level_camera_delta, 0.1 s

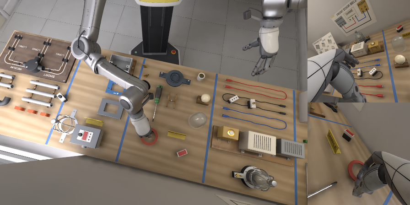R -25 800 90, 0 100 0, 37 0 -93, 0, tips 18 42 122, 19 62 124, 7 47 71, -11 45 63. L 424 595 361, 0 100 0, -28 0 96, 104, tips 9 10 133, 25 -112 135, 6 -113 135, -11 -113 131. Base. Camera 1675, 2 96 28, 100 -2 0

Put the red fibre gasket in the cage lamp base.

R501487501t501505498i501495498m500501499r500500500 L500500500 B500500500
